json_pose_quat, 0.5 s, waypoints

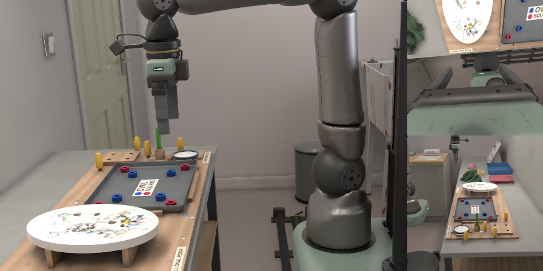R 387 149 1095, 0 0 -100, 0 -100 0, 110. Base. Camera 222 1078 1317, 10 -96 -26, -99 -9 -7
{"arm": {"position": [0.387, 0.149, 1.095], "rotation": [0.001, 1.000, 0.000, 0.000], "gripper": 0.110}, "base": [0.000, 0.000, 0.000]}

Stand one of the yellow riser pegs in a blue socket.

{"arm": {"position": [0.386, 0.149, 1.095], "rotation": [0.000, 1.000, 0.000, 0.000]}, "base": [0.000, -0.136, 0.003]}
